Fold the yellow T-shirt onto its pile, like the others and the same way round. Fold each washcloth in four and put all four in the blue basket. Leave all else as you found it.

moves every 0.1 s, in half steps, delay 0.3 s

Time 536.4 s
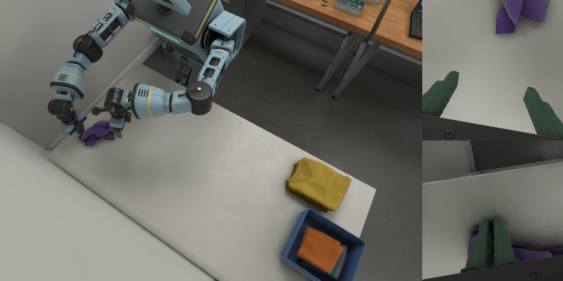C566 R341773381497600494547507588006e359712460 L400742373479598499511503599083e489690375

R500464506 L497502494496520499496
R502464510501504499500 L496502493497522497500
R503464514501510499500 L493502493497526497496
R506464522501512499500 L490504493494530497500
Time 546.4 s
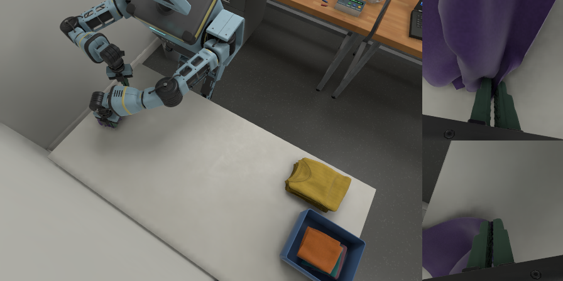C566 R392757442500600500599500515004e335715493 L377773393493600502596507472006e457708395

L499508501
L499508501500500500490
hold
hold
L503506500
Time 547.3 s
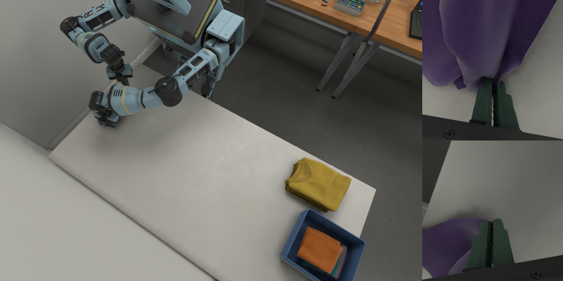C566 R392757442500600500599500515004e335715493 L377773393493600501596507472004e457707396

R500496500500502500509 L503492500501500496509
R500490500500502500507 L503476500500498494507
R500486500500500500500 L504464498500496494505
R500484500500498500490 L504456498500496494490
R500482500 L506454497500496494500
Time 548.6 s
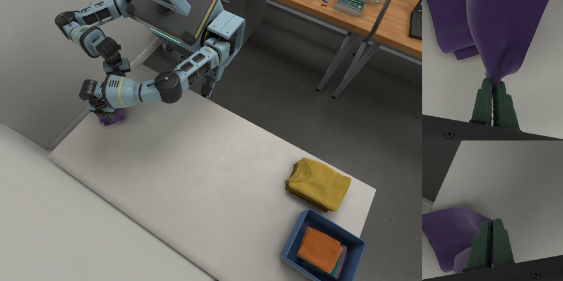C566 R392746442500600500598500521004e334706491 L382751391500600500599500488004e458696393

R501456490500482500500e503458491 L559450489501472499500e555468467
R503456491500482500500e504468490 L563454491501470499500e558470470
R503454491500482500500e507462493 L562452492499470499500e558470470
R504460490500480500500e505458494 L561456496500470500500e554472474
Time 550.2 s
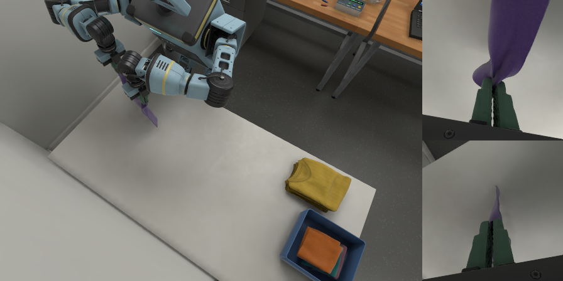C566 R398714430497600497570504571004e342678481 L432715390497600497574504567004e506675374

R512482481499486501500 L540482510499482501500
R511486483499488501500 L537486510499484501500
R509488487499490501500 L530488509500486500500
R507494493499494501500 L517494505
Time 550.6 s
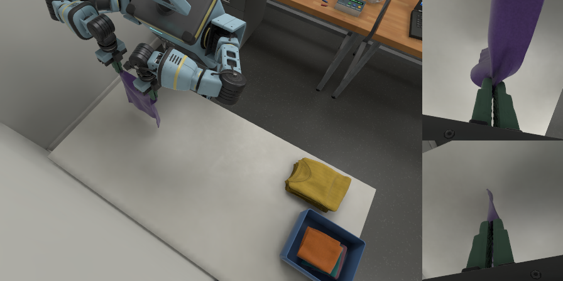C566 R402710426497600495561506579004e345672479 L442710392497600495563506578004e516672374

hold
L500500500500498500500
hold
R500500500500498500500
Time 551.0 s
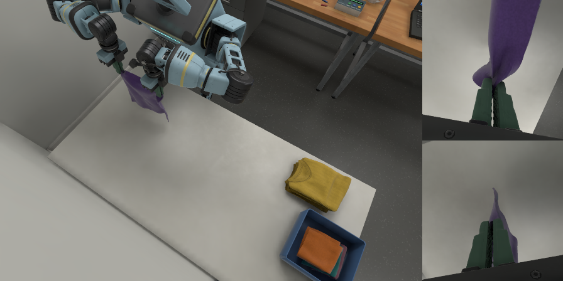C566 R403708424496600494556507582004e348671476 L448708394497600495556506582004e521671375

hold
hold
hold
hold
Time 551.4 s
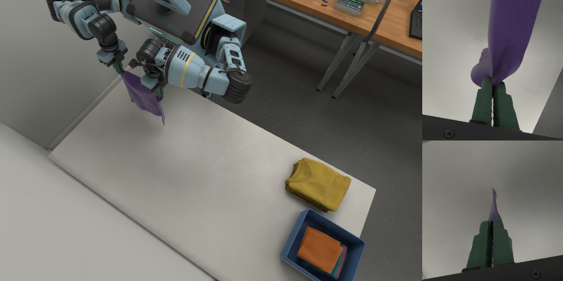C566 R403708424496600494556507583004e348671476 L448708394497600495556506583004e521671375

hold
hold
hold
hold
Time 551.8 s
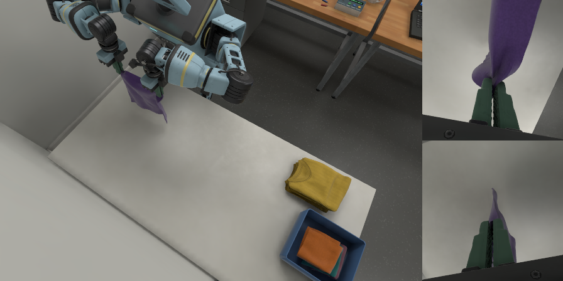C566 R403708424496600494556507583004e348671476 L448708394497600495556506583004e521671375

hold
B500502500
B500504500
B499507500
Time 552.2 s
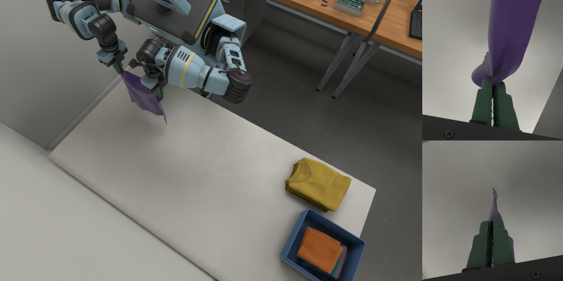C566 R403708424496600494556507583004e348671476 L448708394497600495556506583004e521671375

B499509500
B499512500
B499514500
B498516500
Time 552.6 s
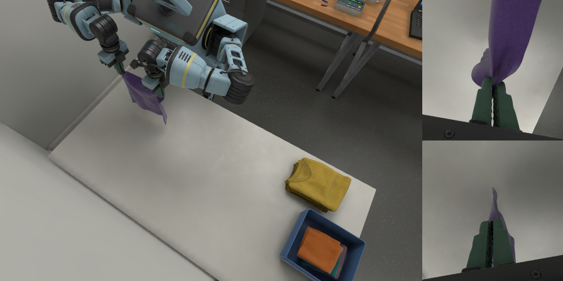C566 R405708423496600494556507583004e349671475 L449708393497600495556506583004e523671374

B498518500
B498520500
B498522501
L501500499 B498525501
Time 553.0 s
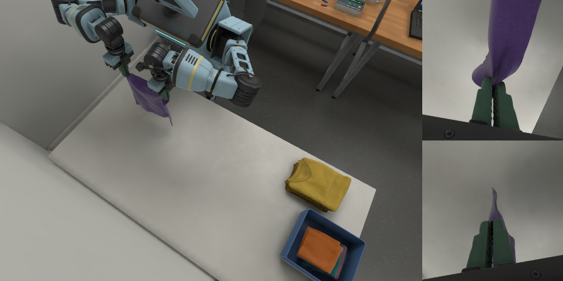C566 R411708419496600494556507583004e355671472 L455709389497600495556506583004e528671371

B498527500
B498528500
B497529500
B497531500
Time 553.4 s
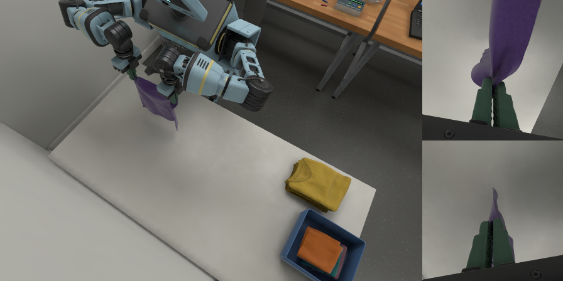C566 R420708414496600494556507583004e363671467 L464708384497600495556506583004e537671367

B497533500
B497534501
B497535501
B497536500
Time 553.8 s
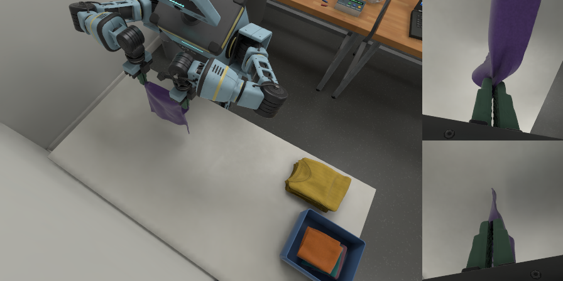C566 R432708408496600494556507583004e375671461 L476708378497600495556506583004e548671360

B496538500
B496539500
B496539500
B497539500
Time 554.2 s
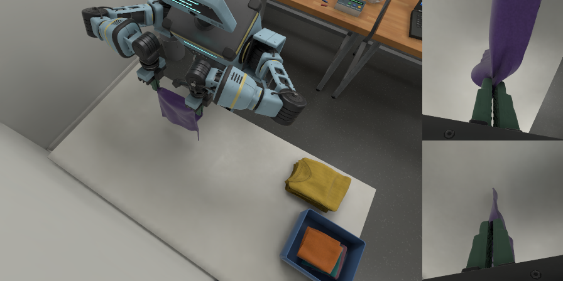C566 R446708400496600494556507583004e388671454 L490708371497600495556506583004e562671353

B497539501
B496539501
B496540500
B497540500
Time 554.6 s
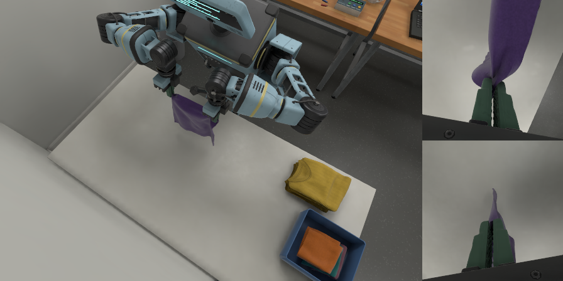C566 R461708392496600494556507583004e404671445 L505708362497600495556506583004e577671345

B497539500
R499500499 B496539501
B496539501
B496538500
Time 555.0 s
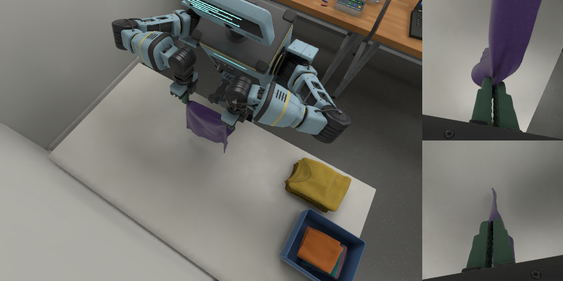C566 R477708384496600494555507583004e419671437 L521708354497600495556506583004e593671337

B497536500
B497535500
B497535500
B497534500
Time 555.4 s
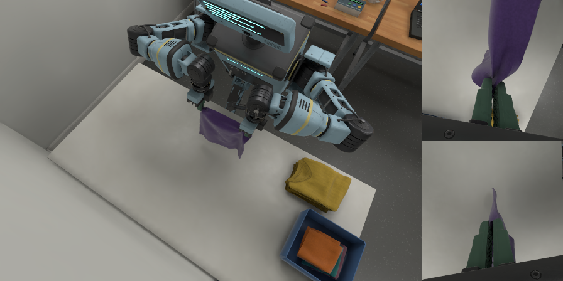C566 R492708376496600494555507583004e434671429 L536708346497600495555506583004e608671329

B497532501
B497530501
B497529500
B498527500
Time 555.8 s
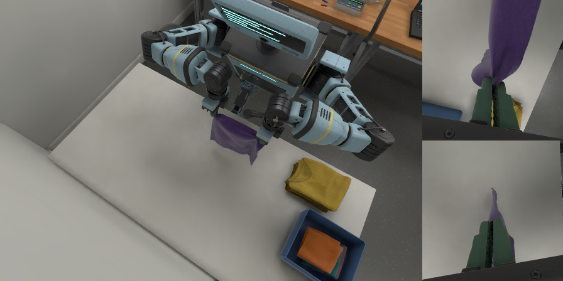C566 R505708368496600494555507583004e448671421 L550708338497600495555506583004e622671321

B498525500
B498523500
B498522500
B498520501
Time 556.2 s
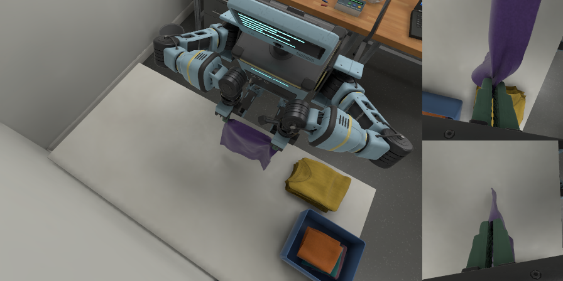C566 R516708362496600494555507583004e459671415 L561708333497600495555506583004e633671315

B498517500
B499514500
B499512500
B499510500
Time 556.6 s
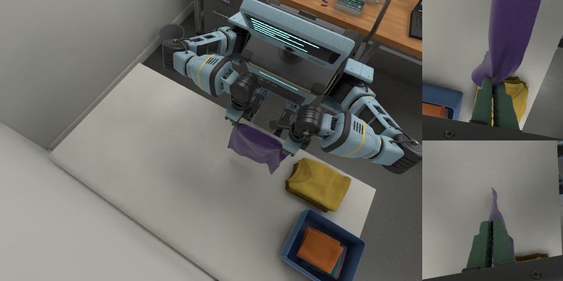C566 R525708358496600494555507583004e468671410 L569708328497600495555506583004e642671311

B499508500
B500506500
hold
hold
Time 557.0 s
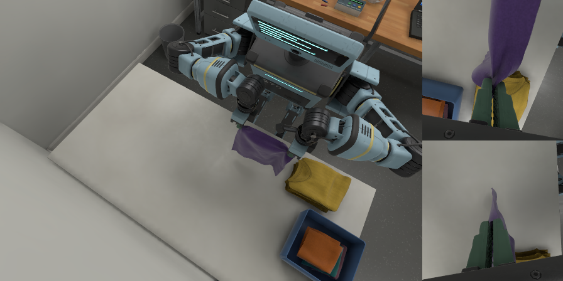C566 R529708355496600494555507583004e473671408 L574708326497600495555506583004e647671308

hold
hold
hold
hold
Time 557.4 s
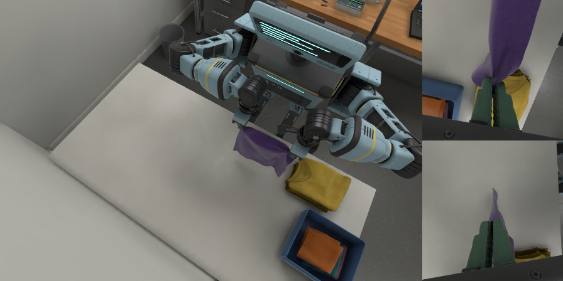C566 R530708355496600494555507583004e474671407 L574708325497600495555506583004e648671307

hold
hold
hold
hold
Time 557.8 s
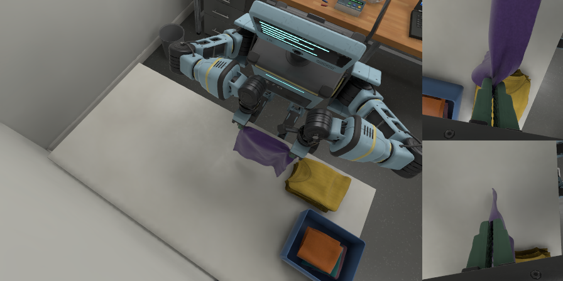C566 R530708355496600494555507583004e474671407 L574708325497600495555506583004e648671307

hold
hold
hold
hold
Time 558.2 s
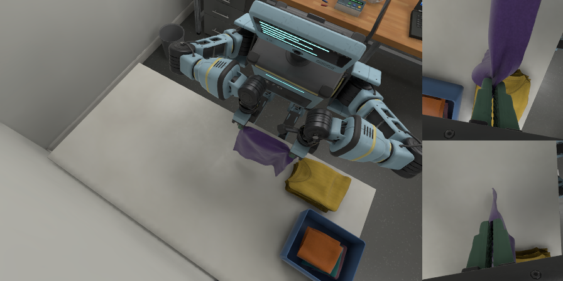C566 R530708355496600494555507583004e474671407 L574708325497600495555506583004e648671307

hold
hold
hold
hold
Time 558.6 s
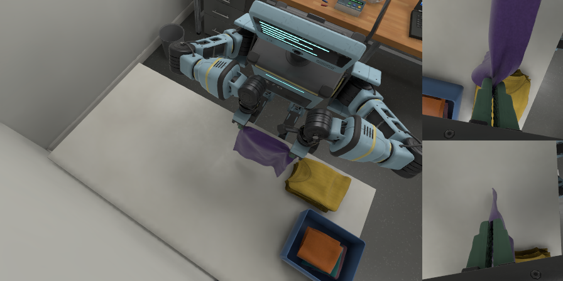C566 R530708355496600494555507583004e474671407 L574708325497600495555506583004e648671307

hold
hold
hold
R504500525500500500509 L506500522500500500509
R507500548500500500508 L512500546500500500508
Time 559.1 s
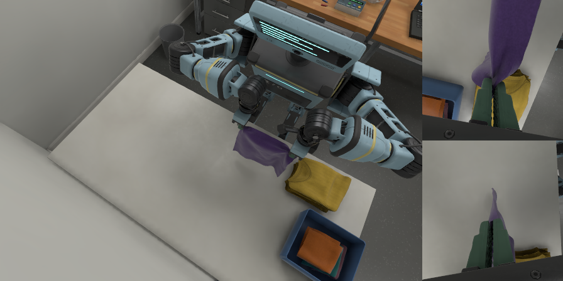C566 R530708355496600494555507583004e474671407 L574708325497600495555506583004e648671307

R508500556500500500506 L512500555
R506502555501500499490 L509500549500500500490
R505504548 L507502542
R502504542 L506504538503500500500
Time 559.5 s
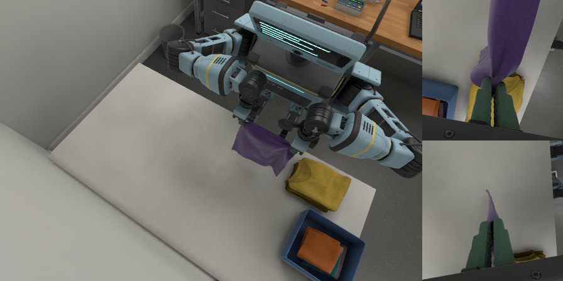C566 R531708361496600494555507583005e472671409 L576709332497600494555506583005e648670307

R500504535503500500500 L505504532
R500506530 L505504527e494492503
R499506521 L502506518e494492503
R499508513501500499500 L499508510501500499500e494498500
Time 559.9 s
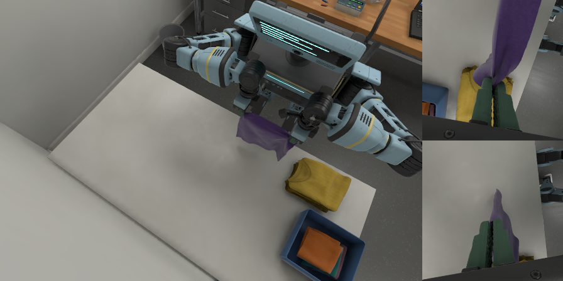C566 R531709372497600494555506583004e469671414 L577709341497600495555506583004e647669308

R494516500503500497500 L496514499503500497500e496508496
R490524490506500497500 L492524488504500498500e496514496
R484532479506500497500 L488534478504500498500
R481538471504500498500 L483538471503500497500
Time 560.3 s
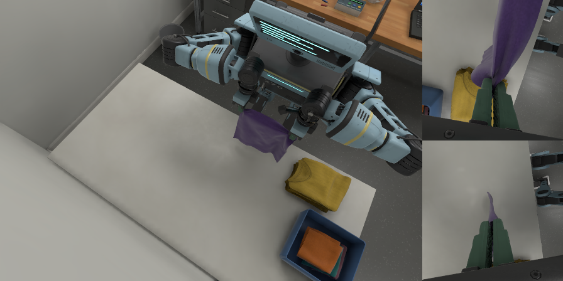C566 R531711376497600496556505583004e467672417 L578711344497600496556505583004e645668308

R476542470504500498500 L480540465503500497500
R476538470 L479538467503500497500
R476536470 L480536468
R478532468 L480534468
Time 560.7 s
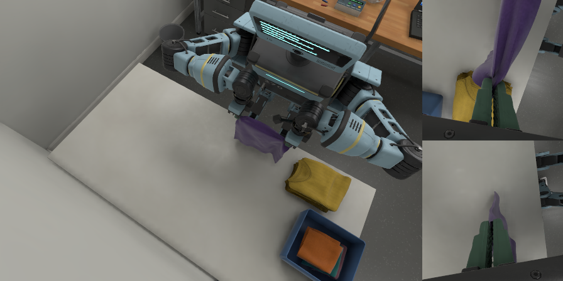C566 R528718371499600500556501583004e466677416 L575718339499600499556501583004e644672307

R478532468e497516497 L479532467
R476532467e498512496 L479532467
R476530467 L479532467
R476530467 L478530465e489512498
